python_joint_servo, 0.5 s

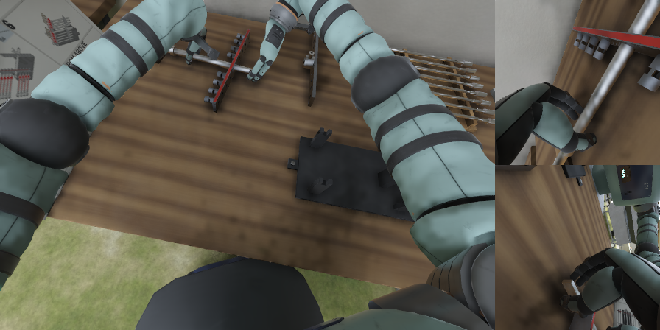R joints 89 38 -38 39 155 -138 -83, 649 -178 19, 20 35 -91, -86 51 0, 26, tips 13 20 105, 18 58 105, 3 59 105. L joints 95 13 -47 49 56 -82 39, 738 -27 19, 17 29 -94, -87 50 0, 32, tips 13 -17 104, 18 -62 105, 3 -61 105. Torso joints 112. Base. Camera 229 -21 387, 40 -17 -90, -24 -97 8
right.servo_j([1.545, 0.665, -0.666, 0.678, 2.711, -2.410, -1.440])
right.gripper.move(0.026)
right.move_thumb(0.013, 0.020, 0.105)
right.move_index(0.018, 0.058, 0.105)
right.move_middle(0.003, 0.059, 0.105)
left.servo_j([1.662, 0.228, -0.828, 0.860, 0.976, -1.435, 0.678])
left.gripper.move(0.032)
left.move_thumb(0.013, -0.017, 0.104)
left.move_index(0.018, -0.062, 0.105)
left.move_middle(0.003, -0.061, 0.105)
torso.move(0.112)
base.move(0.000, 0.000, 0.000)

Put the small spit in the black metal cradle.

right.servo_j([1.544, 0.665, -0.667, 0.677, 2.710, -2.410, -1.442])
right.gripper.move(0.012)
right.move_thumb(0.013, 0.029, 0.105)
right.move_index(0.018, 0.051, 0.105)
right.move_middle(0.004, 0.051, 0.106)
left.servo_j([1.662, 0.228, -0.828, 0.858, 0.976, -1.433, 0.677])
left.gripper.move(0.023)
left.move_thumb(0.013, -0.022, 0.104)
left.move_index(0.018, -0.057, 0.105)
left.move_middle(0.003, -0.056, 0.105)
